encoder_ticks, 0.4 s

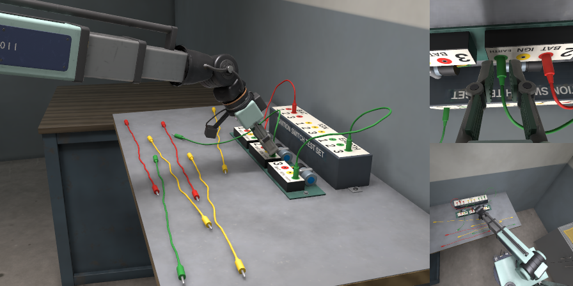R joints -20 76 96 83 -15 -45 29, 761 219 56, 56 1 -83, 0 100 2, 18. Torso joints 704. Base. Camera 343 -805 478, 25 90 -35, 96 -27 0
1816,2918,96,83,1874,1540,2375,18,704,0,0,2048

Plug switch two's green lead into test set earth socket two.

1813,2934,91,78,1875,1525,2373,18,704,0,0,2048
